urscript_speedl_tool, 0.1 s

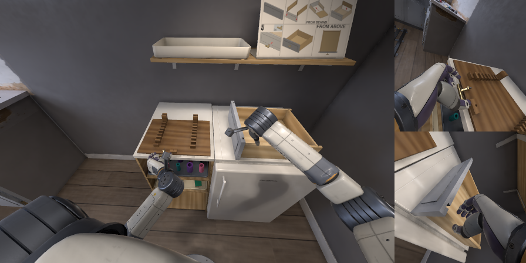R 267 441 423, 42 91 -2, 5 0 100, 29, tips 15 25 125, 21 69 126, 4 69 125, -13 69 122, -27 71 109. L -176 540 413, 10 42 90, 99 -7 -8, 43, tips 15 -7 124, 15 -86 126, 6 -44 74, -10 -40 66, -22 -39 60. Base. Head 22 43. Camera 574, 0 68 73, 100 0 0

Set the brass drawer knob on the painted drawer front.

speedl(in_tool([0.000, 0.000, 0.000, 0.00, 0.00, 0.00]), a=5) # right
rq_move(179) # right
set_thumb([0.000, 0.000, 0.000]) # right
set_index([0.000, 0.000, 0.000]) # right
set_middle([0.000, 0.000, 0.000]) # right
set_ring([0.000, 0.000, 0.000]) # right
set_little([0.000, 0.000, 0.000]) # right
speedl(in_tool([-0.026, 0.000, 0.036, 0.14, -0.23, 0.15]), a=5) # left
rq_move(142) # left
set_thumb([0.000, 0.000, 0.000]) # left
set_index([0.000, 0.000, 0.000]) # left
set_middle([0.000, 0.000, 0.000]) # left
set_ring([0.000, 0.000, 0.000]) # left
set_little([0.000, 0.000, 0.000]) # left
set_base([0.000, 0.000, 0.00])
set_head([0.00, 0.00])
